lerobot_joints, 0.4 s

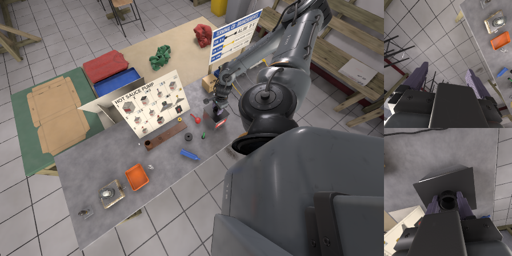R joints 65 114 -121 118 -36 -13 -136, 104 -544 969, 0 0 -100, -65 76 0, 43. L joints -29 130 30 117 -69 28 142, 424 358 1284, 0 0 -100, 0 -100 0, 94. Torso joints 767. Base. Head -79 66. Camera 171 -59 1718, 8 -40 -91, -98 -19 0
{"right_j1.pos": 64.8, "right_j2.pos": 113.5, "right_j3.pos": -120.7, "right_j4.pos": 118.1, "right_j5.pos": -36.5, "right_j6.pos": -13.2, "right_j7.pos": -135.7, "right_grip.pos": 46, "left_j1.pos": -28.7, "left_j2.pos": 129.6, "left_j3.pos": 30.2, "left_j4.pos": 116.7, "left_j5.pos": -69.0, "left_j6.pos": 27.7, "left_j7.pos": 142.0, "left_grip.pos": 100, "t1.pos": 767.4, "forward.pos": 0.0, "left.pos": 0.0, "turn_left.pos": 0.0, "pan.pos": -79.1, "tilt.pos": 65.7}

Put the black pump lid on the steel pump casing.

{"right_j1.pos": 64.6, "right_j2.pos": 111.6, "right_j3.pos": -122.8, "right_j4.pos": 116.7, "right_j5.pos": -34.0, "right_j6.pos": -13.4, "right_j7.pos": -135.6, "right_grip.pos": 35, "left_j1.pos": -28.7, "left_j2.pos": 129.5, "left_j3.pos": 30.2, "left_j4.pos": 116.7, "left_j5.pos": -69.0, "left_j6.pos": 27.7, "left_j7.pos": 142.0, "left_grip.pos": 100, "t1.pos": 767.3, "forward.pos": -0.3, "left.pos": -0.1, "turn_left.pos": 0.0, "pan.pos": -79.1, "tilt.pos": 65.7}
